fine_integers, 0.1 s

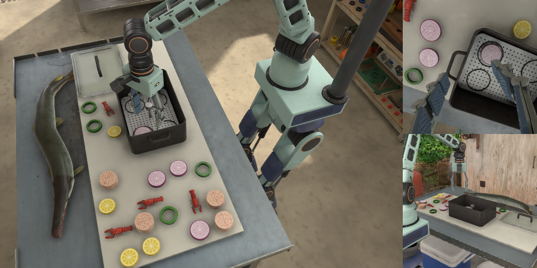R 541 46 192, 3 2 -100, 59 -80 0, 75. Base. Camera 609 697 957, -21 -56 -81, -94 33 1
54141,4570,19179,-29755,-9793,-578,7473,0,0,0

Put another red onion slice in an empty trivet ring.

51797,9542,18749,-29778,-9803,-229,7473,-4,-12,-1
